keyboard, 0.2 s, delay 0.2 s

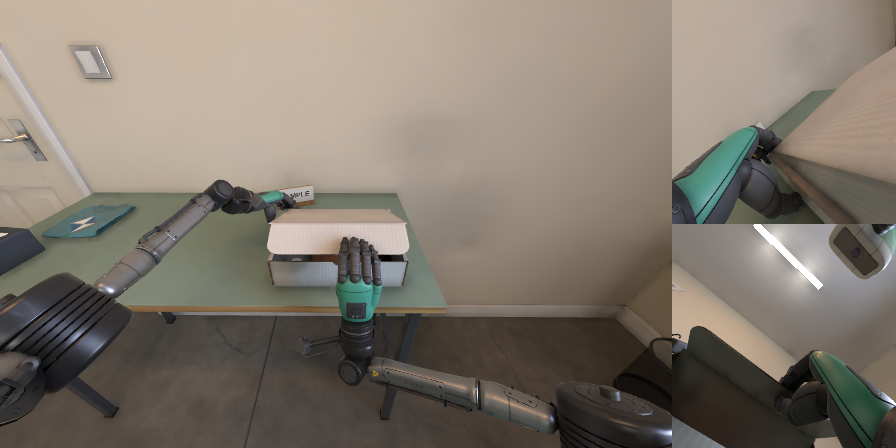R 23 292 363, 1 -43 90, -3 -90 -43, 0, tips 15 39 124, 20 52 125, 4 51 125, -12 51 122, -28 51 110. L -143 389 596, 34 92 19, -44 33 -84, 56, tips 14 -12 124, 20 -84 125, 4 -81 126, -13 -82 121, -28 -84 109. Base. Head 0 22. Camera 442, 0 56 83, 100 0 0

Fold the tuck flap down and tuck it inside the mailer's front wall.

L> x15 thumb 2 -1 0 index 1 1 -1
